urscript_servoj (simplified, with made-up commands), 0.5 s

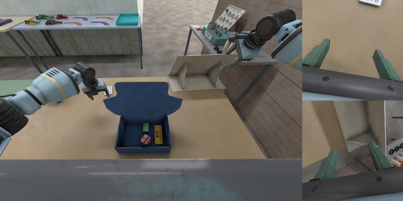R joints 97 50 -76 73 75 -73 -72, 641 -401 1135, 51 2 -86, 86 6 51, 60. L joints 76 38 -74 70 66 -78 44, 585 313 916, 17 2 -99, 23 -97 2, 85. Torso joints 512. Base. Head 0 49. Camera 98 0 1434, 66 0 -75, 0 -100 0
right: servoj([1.6976, 0.8775, -1.3330, 1.2664, 1.3157, -1.2695, -1.2495])
right: rq_move(117)
left: servoj([1.3264, 0.6647, -1.2846, 1.2189, 1.1602, -1.3609, 0.7746])
left: rq_move(57)
set_torso([0.512])
set_base([0.000, 0.000, 0.0000])
set_head([-0.0016, 0.8512])

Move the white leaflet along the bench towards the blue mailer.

right: servoj([1.6971, 0.8741, -1.3331, 1.2597, 1.3165, -1.2686, -1.2528])
left: servoj([1.3254, 0.6635, -1.2850, 1.2176, 1.1568, -1.3569, 0.7749])
set_base([0.055, 0.006, 0.0044])
set_head([-0.0010, 0.8501])
